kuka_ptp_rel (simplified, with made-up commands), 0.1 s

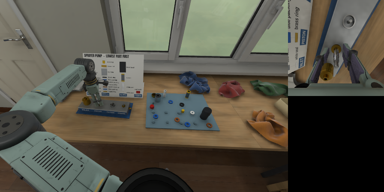R joints -84 99 94 81 81 87 65, 657 406 801, 0 0 -100, -88 -47 0, 40. Torso joints 585. Base. Camera 236 18 1319, 70 16 -69, 22 -98 0

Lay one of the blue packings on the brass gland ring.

PTP_REL {A1 0.09, A2 1.07, A3 -0.90, A4 -0.54, A5 -0.92, A6 1.16, A7 0.28}
